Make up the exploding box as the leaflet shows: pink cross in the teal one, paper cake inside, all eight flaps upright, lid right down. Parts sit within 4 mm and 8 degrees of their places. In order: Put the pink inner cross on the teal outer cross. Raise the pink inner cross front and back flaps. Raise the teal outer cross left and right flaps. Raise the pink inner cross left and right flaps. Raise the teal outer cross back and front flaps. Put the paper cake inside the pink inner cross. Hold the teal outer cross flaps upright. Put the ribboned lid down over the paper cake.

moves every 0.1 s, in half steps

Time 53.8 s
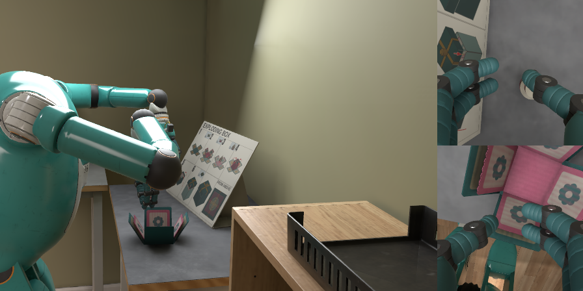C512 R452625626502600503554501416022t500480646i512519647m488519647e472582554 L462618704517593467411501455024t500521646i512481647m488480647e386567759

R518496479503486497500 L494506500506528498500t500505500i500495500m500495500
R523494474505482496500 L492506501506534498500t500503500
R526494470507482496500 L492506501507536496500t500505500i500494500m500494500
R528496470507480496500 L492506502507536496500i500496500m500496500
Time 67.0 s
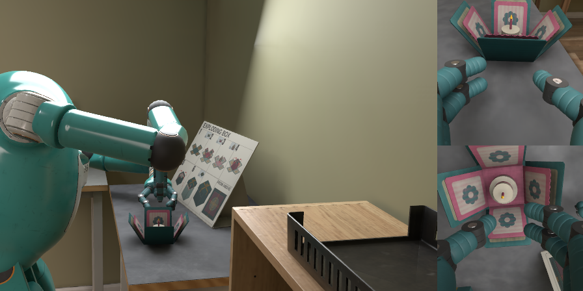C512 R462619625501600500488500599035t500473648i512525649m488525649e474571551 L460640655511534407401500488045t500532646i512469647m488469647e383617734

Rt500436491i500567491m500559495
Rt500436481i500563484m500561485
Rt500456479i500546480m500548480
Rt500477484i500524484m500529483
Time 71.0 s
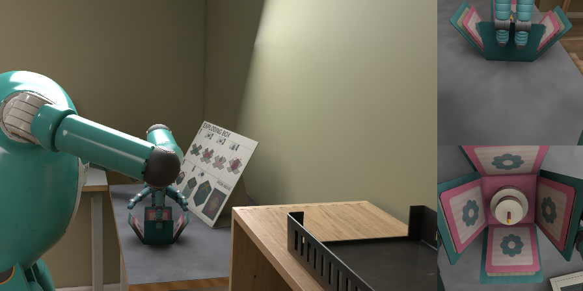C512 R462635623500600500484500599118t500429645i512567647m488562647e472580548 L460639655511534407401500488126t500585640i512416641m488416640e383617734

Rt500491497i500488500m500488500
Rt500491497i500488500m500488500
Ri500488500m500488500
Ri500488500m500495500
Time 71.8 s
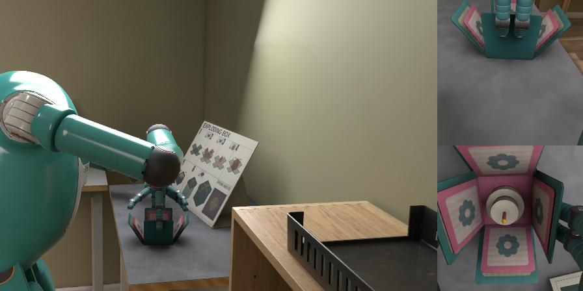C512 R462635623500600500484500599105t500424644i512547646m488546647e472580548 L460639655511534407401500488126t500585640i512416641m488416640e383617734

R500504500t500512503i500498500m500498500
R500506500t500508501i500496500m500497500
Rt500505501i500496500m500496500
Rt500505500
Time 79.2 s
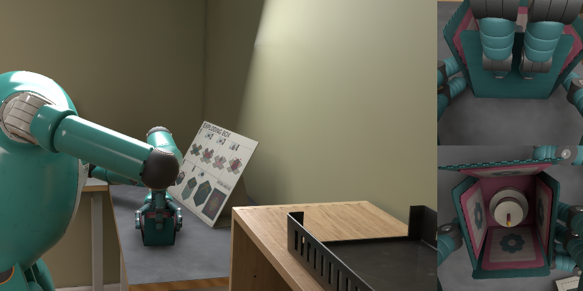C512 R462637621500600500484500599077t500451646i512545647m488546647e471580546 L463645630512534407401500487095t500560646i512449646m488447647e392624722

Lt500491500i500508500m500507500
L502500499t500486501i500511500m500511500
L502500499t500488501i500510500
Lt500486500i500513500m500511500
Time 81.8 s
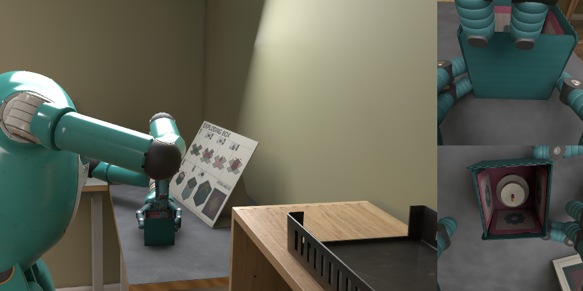C512 R466626619501600500484500599108t500437646i512561647m488562647e472574545 L464645630512534407401500487080t500552646i512456647m488455647e392624722

R579486472502498493500
R596502465502498493500e492478463
R601506461501498491500
R601506463501500491500
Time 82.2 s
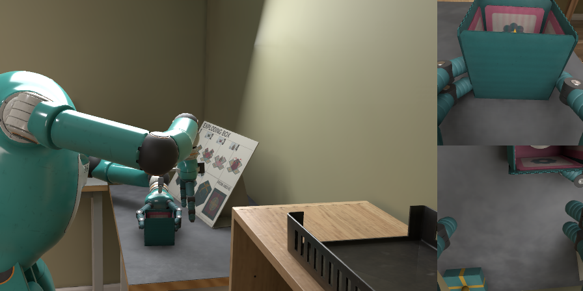C512 R487626612507600501483500599108t500437646i512561647m488562647e471569537 L464645630512534407401500487080t500552646i512456647m488455647e392624722

R600508463501500491500
R600506463501498491500
R601506461501498491500
R599506461501500491500
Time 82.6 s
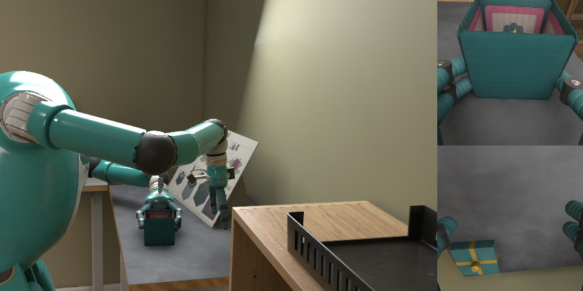C512 R509627604512599503482500598108t500437646i512561647m488562647e470569534 L464645630512534407401500487080t500552646i512455647m488455647e392624722

R600506463501500489500
R600506465501498489500
R600506463501498491500
R598506464501500491500
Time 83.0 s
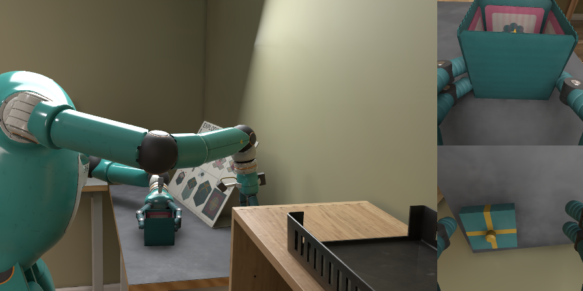C512 R531629596518598504482500598108t500437646i512561647m488562647e471569537 L464645630512534407401500487080t500552646i512456647m488455647e392624722

R598506464501500489500
R586506468501500491500
R566504476500500494500
R542502486
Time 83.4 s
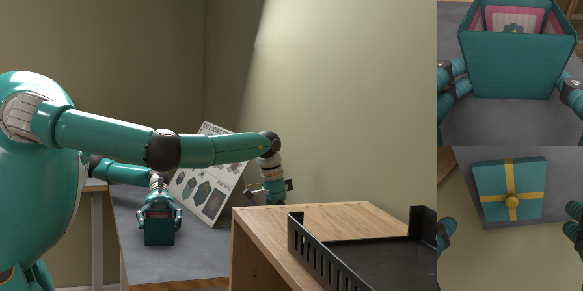C512 R548630590523597504481500598108t500437646i512561647m488562647e473569544 L464645630512534407401500487080t500552646i512456647m488455647e392624722

R517502494499500496500
hold
hold
hold
hold
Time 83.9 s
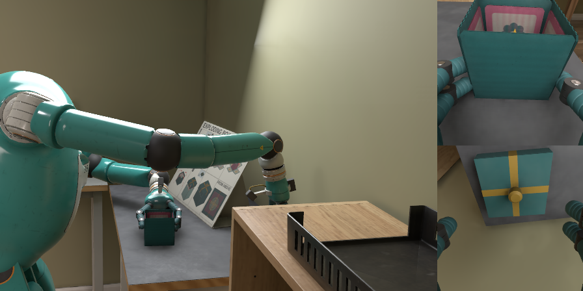C512 R549630590524597504481501598108t500437646i512561647m488562647e473569545 L464645630512534407401500487080t500552646i512456647m488455647e392624722

hold
R501500502
hold
hold
hold
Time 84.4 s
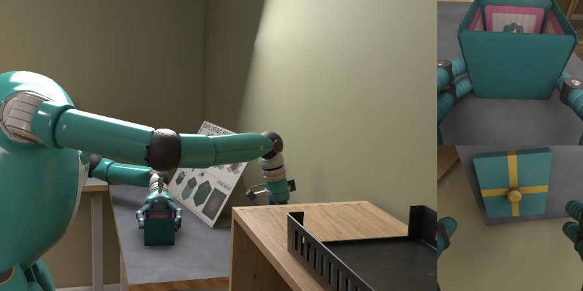C512 R550630590524597504481501598108t500437646i512561647m488562647e473569545 L464645630512534407401500487080t500552646i512456647m488455647e392624722

R498524507502496499500
R496550514
R495564512501496502500
R499558509e499522515
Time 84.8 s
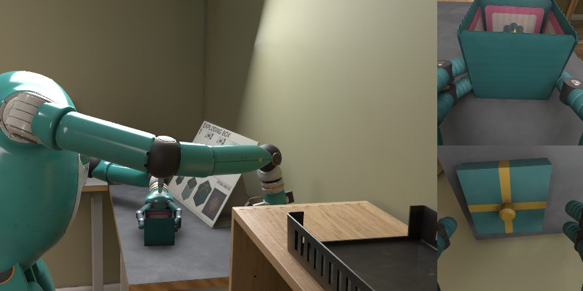C512 R549640593523597506478499598108t500437646i512561647m488562647e473574547 L464645630512534407401500487080t500552646i512456647m488455647e392624722

R499550503e499518511
R500538500e498516507
R500522500e497510505
hold
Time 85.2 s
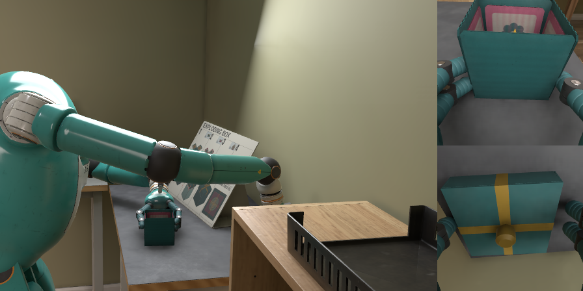C512 R549647593523597506479499598108t500437646i512561647m488562647e473577549 L464645630512534407401500487080t500552646i512456647m488455647e392624722

hold
Rt500506500i500497500m500497500
Rt500513500i500489500m500489500
hold
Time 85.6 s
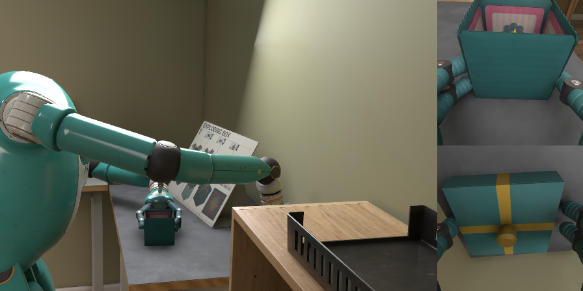C512 R549647593523597506479499598093t500445646i512555647m488556647e473577549 L464645630512534407401500487080t500552646i512456647m488455647e392624722

Rt500508500i500489500m500489500
Rt500502500i500498500m500490500
Rt500496500m500499500
Rt500500501i500498500m500499500
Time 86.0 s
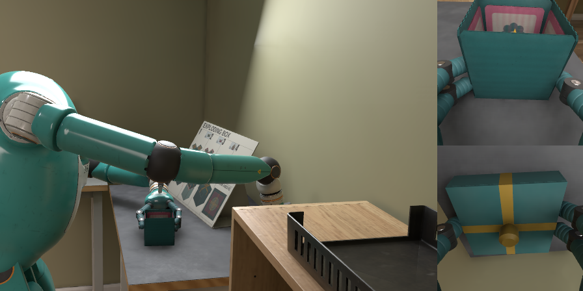C512 R549647593523597506479499598089t500445646i512551647m488551647e473577549 L464645630512534407401500487080t500552646i512456647m488455647e392624722

Rt500503501i500497500
Rt500507500i500493500m500493500
Ri500493500
Rt500506500i500493500m500492500
Rt500507500i500493500
Ri500494500m500494500
R500496500
R500474500
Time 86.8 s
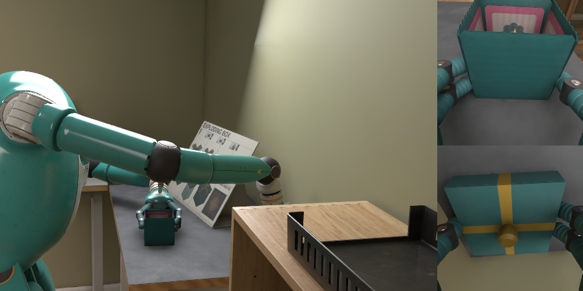C512 R549647593523597506479499598085t500446646i512549647m488549647e473577549 L464645630512534407401500487080t500552646i512456647m488455647e392624722

R500448500
R492428501
R479424507
R452440515
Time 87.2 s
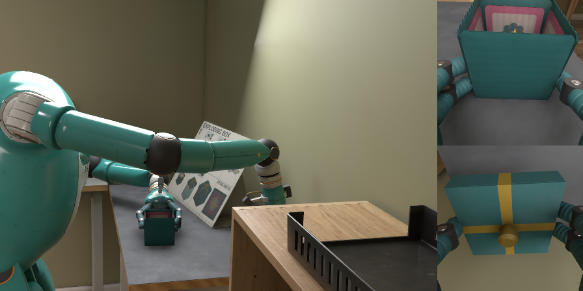C512 R547633593524597506479500598085t500446646i512549647m488549647e473571544 L464645630512534407401500487080t500552646i512456647m488455647e392624722

R425464527
R407482530500502500500
R401486532e486490458
R401492532
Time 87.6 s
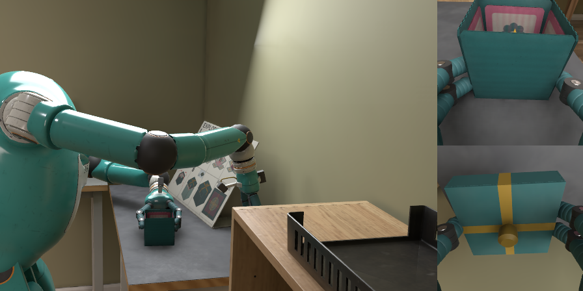C512 R531628598524597505479500598085t500446646i512549647m488549647e470568534 L464645630512534407401500487080t500552646i512456647m488455647e392624722

R402492534501502502500
R400492535
R402492534501502502500
R402492534
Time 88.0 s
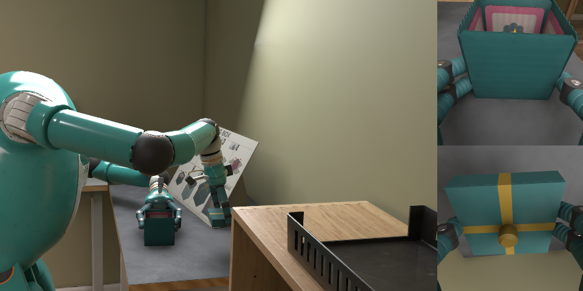C512 R506625606525597505481500598085t500446646i512549647m488549647e469568531 L464645630512534407401500487080t500552646i512456647m488455647e392624722

R402492534501502502500
R400492535
R400492535
R402492534500502500500
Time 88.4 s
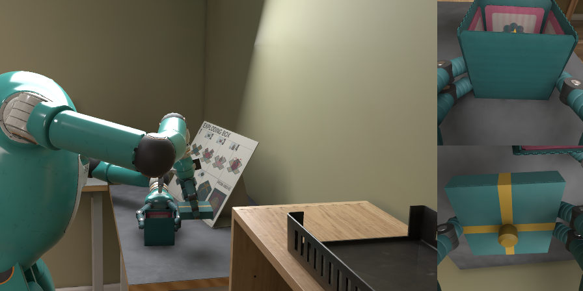C512 R487623612525597505482499598085t500446646i512549647m488549647e470570534 L464645630512534407401500487080t500552646i512456647m488455647e392624722

R402492534e515506546
R404494533501502502500
R416498532
R445516520
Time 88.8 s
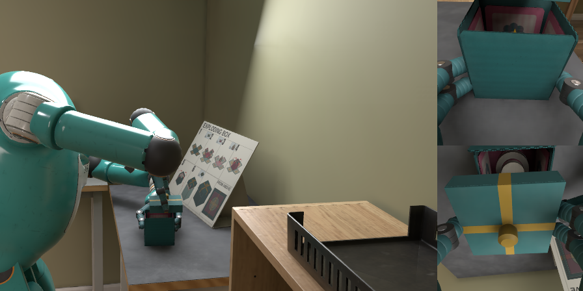C512 R464622620525597505483499599085t500446646i512549647m488549647e473572545 L464645630512534407401500487080t500552646i512456647m488455647e392624722

R479528507
R496522499
R500508500
hold
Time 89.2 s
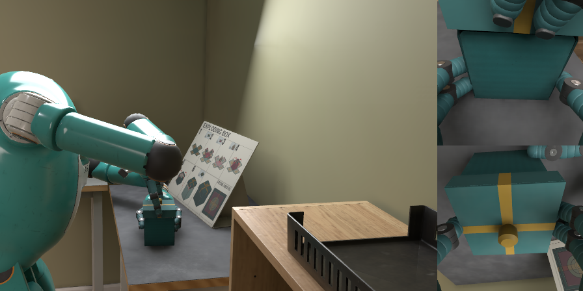C512 R461626621524597505483499599085t500446646i512549647m488549647e473575547 L464645630512534407401500487080t500552646i512456647m488455647e392624722

hold
hold
R502502499498500501500
R501504497497500499500
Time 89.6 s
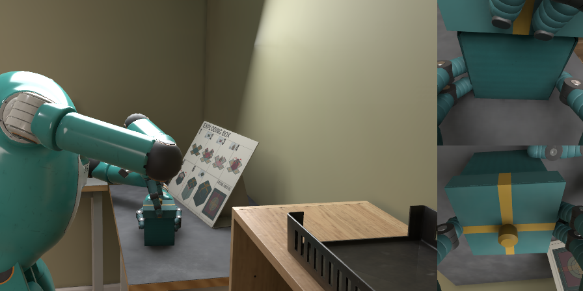C512 R461626621524597505483500599085t500446646i512549647m488549647e473575547 L464645630512534407401500487080t500552646i512456647m488455647e392624722

R502506499
R500508500
R500510500
R500512500
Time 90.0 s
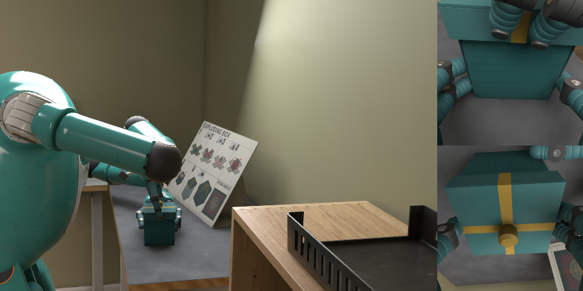C512 R462628621525597504483500599085t500446646i512549647m488549647e473576547 L464645630512534407401500487080t500552646i512456647m488455647e392624722

R500512500
R500510500
R500510500
R500512500
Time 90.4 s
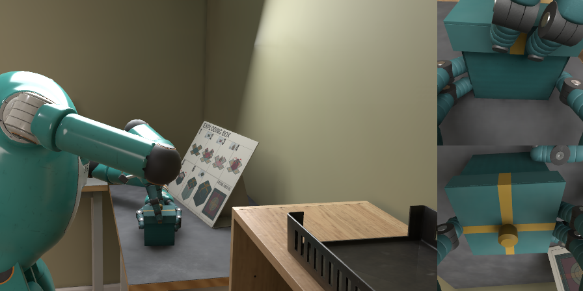C512 R462630621525597504483500599085t500446646i512549647m488549647e472578547 L464645630512534407401500487080t500552646i512456647m488455647e392624722

R500510500
R500508500
R499506498
R499504498
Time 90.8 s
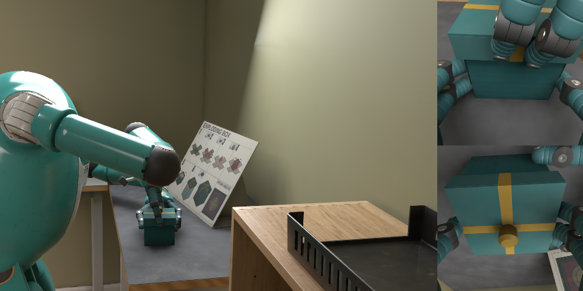C512 R462632620525597504483500599085t500447646i512549647m488549647e472579547 L464645630512534407401500487080t500552646i512456647m488455647e392624722

R500504500
R500506500
R500500500
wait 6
Rt500517500i500487500m500487500 Lt500493501i500506500m500505500
Rt500531497i500477498m500477498 Lt500501500i500499500m500499500
